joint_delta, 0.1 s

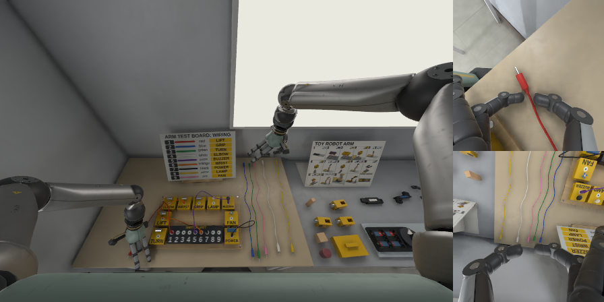R joints 107 28 -126 86 -63 16 42, 596 -213 287, 0 0 -100, -25 97 0, 16, tips 0 -18 129, 23 103 129, 0 16 130, -23 103 129. L joints 63 50 -123 87 -63 -12 -5, 263 435 4, -40 24 -88, 70 70 -12, 13, tips 0 17 129, 23 -102 129, 0 -14 130, -23 -103 129. Torso joints 879. Base. Head 0 49. Camera 134 1 842, 66 0 -75, 0 -100 0

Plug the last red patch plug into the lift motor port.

R500501500501500500500501t500500500i500500500m500500500r500500500 L499498500497500502498493t500497500i500500500m500505500r500500500 B500500500 E501500
